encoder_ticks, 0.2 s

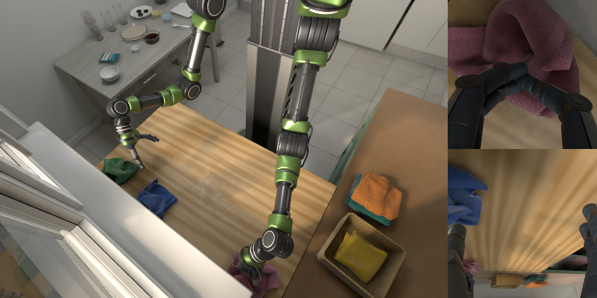R joints 15 21 93 39 -88 161, 600 -238 946, -14 38 -91, -93 -36 0, 126, tips 0 -76 146, 12 74 147, -12 74 147. L joints 20 38 52 39 -68 91, 745 396 862, 24 13 -96, 56 -82 3, 0, tips 0 3 140, 12 -3 143, -12 -7 145. Torso joints 642. Base. Camera 820 407 1833, -40 -35 -85, -57 82 -7
2217,2288,3103,2492,1044,3879,126,0,-76,146,12,74,147,-12,74,147,2272,2481,2644,2495,1269,3088,0,0,3,140,12,-3,143,-12,-7,145,642,0,0,2048

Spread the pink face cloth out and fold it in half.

2217,2288,3103,2492,1044,3879,126,0,-75,146,12,74,147,-12,74,147,2272,2457,2703,2487,1242,3113,0,0,-7,135,12,5,140,-12,5,139,642,0,0,2048
